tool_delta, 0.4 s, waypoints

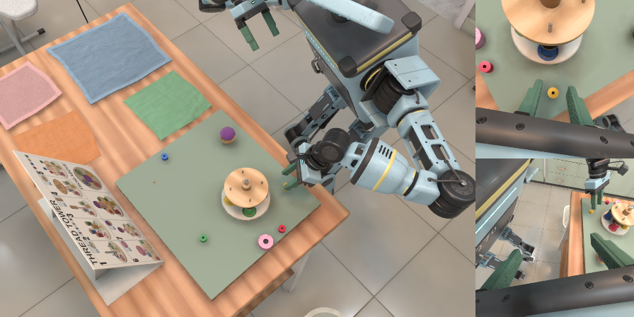R 86 928 963, 50 64 -58, -55 -28 -79, 110. L 150 1119 591, -49 87 -2, -2 1 100, 39. Base. Camera 1202, 0 86 51, 100 0 0

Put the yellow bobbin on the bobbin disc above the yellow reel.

R500500500 L485503508496498506500
